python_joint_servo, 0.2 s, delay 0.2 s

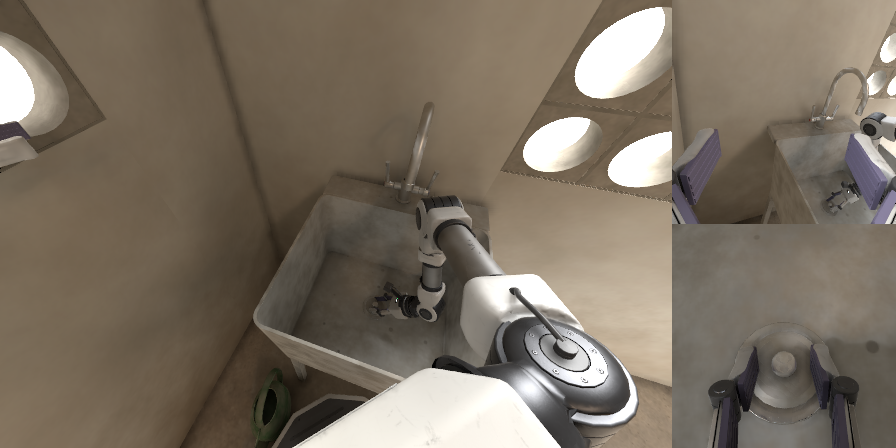R joints 72 29 96 -54 64 162, 404 -337 576, 58 41 -71, 59 -81 1, 43. L joints 157 27 103 73 -64 61, 586 201 1281, 38 -92 -7, -91 -38 15, 96. Torso joints 647. Camera 125 -35 1457, 59 -29 -75, -44 -90 0
right.servo_j([1.261, 0.498, 1.683, -0.941, 1.115, 2.820])
right.gripper.move(0.043)
left.servo_j([2.741, 0.480, 1.806, 1.281, -1.108, 1.071])
left.gripper.move(0.096)
torso.move(0.647)

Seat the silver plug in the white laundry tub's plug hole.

right.servo_j([1.307, 0.524, 1.738, -0.947, 1.100, 2.787])
